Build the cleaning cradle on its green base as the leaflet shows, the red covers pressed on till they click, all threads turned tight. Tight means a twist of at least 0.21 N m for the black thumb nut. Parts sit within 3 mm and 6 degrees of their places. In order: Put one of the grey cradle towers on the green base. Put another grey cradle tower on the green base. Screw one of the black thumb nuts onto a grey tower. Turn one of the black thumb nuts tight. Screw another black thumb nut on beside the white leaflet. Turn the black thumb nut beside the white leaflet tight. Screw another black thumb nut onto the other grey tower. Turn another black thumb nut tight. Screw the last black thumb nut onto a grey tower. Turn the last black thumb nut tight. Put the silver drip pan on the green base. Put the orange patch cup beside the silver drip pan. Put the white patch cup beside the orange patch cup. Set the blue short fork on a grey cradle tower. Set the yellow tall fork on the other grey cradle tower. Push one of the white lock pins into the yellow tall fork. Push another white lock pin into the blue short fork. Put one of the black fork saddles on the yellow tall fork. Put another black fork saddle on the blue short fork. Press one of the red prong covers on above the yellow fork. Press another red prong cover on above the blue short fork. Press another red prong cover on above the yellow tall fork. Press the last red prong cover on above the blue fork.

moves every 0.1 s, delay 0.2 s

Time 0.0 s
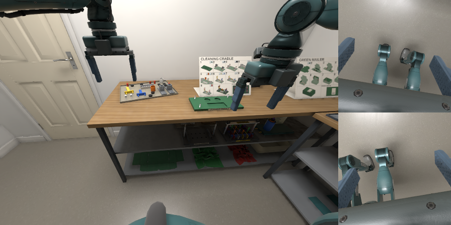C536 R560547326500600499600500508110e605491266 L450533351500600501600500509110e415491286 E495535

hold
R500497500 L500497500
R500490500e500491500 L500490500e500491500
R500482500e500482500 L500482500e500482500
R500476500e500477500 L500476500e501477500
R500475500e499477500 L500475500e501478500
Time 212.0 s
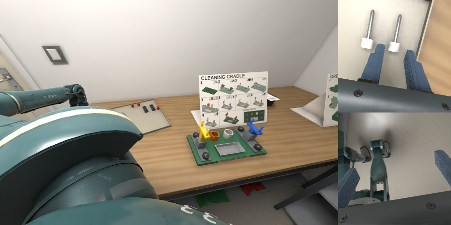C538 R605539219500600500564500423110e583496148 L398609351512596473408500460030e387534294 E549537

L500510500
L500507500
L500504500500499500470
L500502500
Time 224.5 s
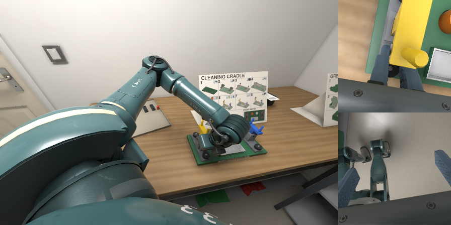C538 R605539219500600500564500423110e583496148 L534602327493592539598500517015e483530352 E549537

L500500500500500500500
hold
hold
hold
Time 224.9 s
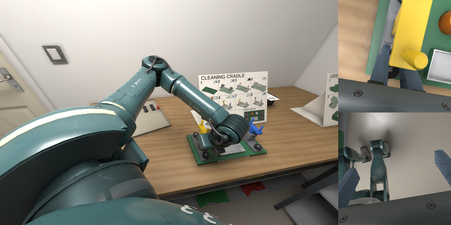C538 R605539219500600500564500423110e583496148 L534602327493591540599501517015e484530352 E549537

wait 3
L500501501
hold
L499501503
L499501505
L499501506
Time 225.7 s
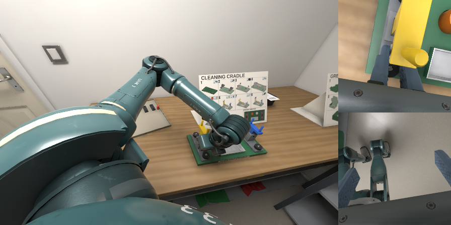C538 R605539219500600500564500423110e583495148 L534602327493591540599500517015e484530352 E549537

L500500500500500500500
L500501499499499500500
hold
hold
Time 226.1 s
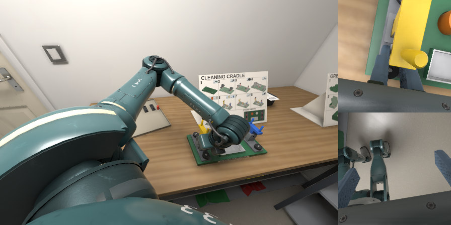C538 R605539219500600500564500423110e583495148 L534602327493591541599500517015e484530352 E549537

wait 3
L499502501498500500500
hold
L499502502498500500500
L499502505
